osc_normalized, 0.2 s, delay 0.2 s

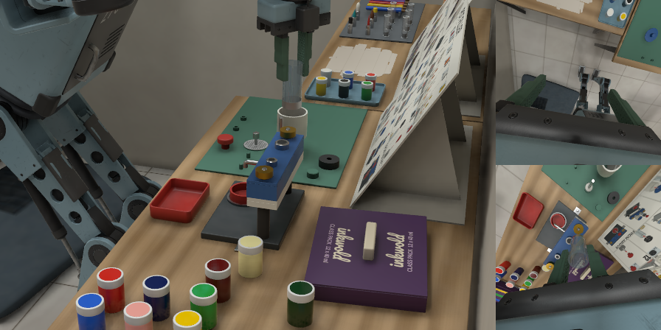R 588 -410 243, 1 0 -100, 65 76 1, 31. L 353 238 357, 0 0 -100, 0 -100 0, 110. Camera 849 -1649 703, -23 86 -45, 96 26 1

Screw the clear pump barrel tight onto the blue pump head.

[-0.016, -0.067, -0.115, -0.005, 0.004, 0.325, 0.62, 0.000, 0.000, 0.000, 0.000, 0.000, 0.000, -1.00]
